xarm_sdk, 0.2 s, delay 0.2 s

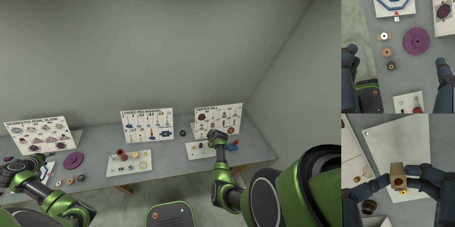R 528 -390 100, 0 0 -100, -99 15 0, 17, tips 0 -17 128, 12 17 130, -12 16 130. L 449 678 269, 15 34 -93, 97 -23 8, 126, tips 0 75 145, 12 -74 147, -12 -74 147. Base. Camera 110 -10 1037, 63 -10 -77, -15 -99 0
right.set_servo_cartesian([527.7, -390.0, 99.9, -179.8, 0.0, -98.8])
right.set_gripper_position(113)
right.move_thumb(0.0, -17.3, 128.4)
right.move_index(11.5, 16.9, 130.4)
right.move_middle(-11.5, 16.3, 130.4)
left.set_servo_cartesian([449.2, 677.7, 268.7, 175.2, -21.6, 78.5])
left.set_gripper_position(850)
left.move_thumb(0.0, 75.2, 145.4)
left.move_index(11.5, -74.1, 146.5)
left.move_middle(-11.5, -74.1, 146.5)
base.move(0.0, 0.0, 0.0)

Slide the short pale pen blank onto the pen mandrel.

right.set_servo_cartesian([518.2, -461.0, 182.8, -179.7, -0.1, -95.6])
right.set_gripper_position(14)
right.move_thumb(0.0, -9.9, 124.2)
right.move_index(11.5, 10.9, 128.0)
right.move_middle(-11.5, 9.7, 127.2)
left.set_servo_cartesian([449.1, 677.7, 268.8, 175.2, -21.6, 78.5])
base.move(-0.1, -0.1, 0.0)
